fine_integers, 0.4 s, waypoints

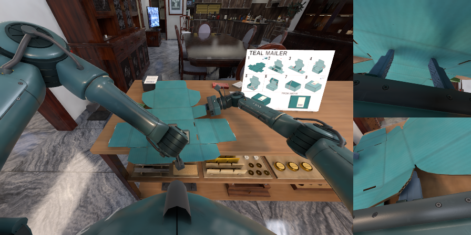R 603 -95 839, 5 93 -36, 100 -5 0, 0. L 432 17 840, 70 3 -72, -5 100 0, 70. Base. Head 0 42. Camera 112 0 1225, 75 0 -67, 0 -100 0
60327,-9522,83860,-15196,-14367,-10467,0,43228,1692,83965,-536,23712,216,6960,0,0,0,19,7311

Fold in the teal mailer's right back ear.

58825,-8525,85360,-14645,-14685,-10109,0,43200,1714,82618,-524,24083,195,6953,14,-23,2,26,7306
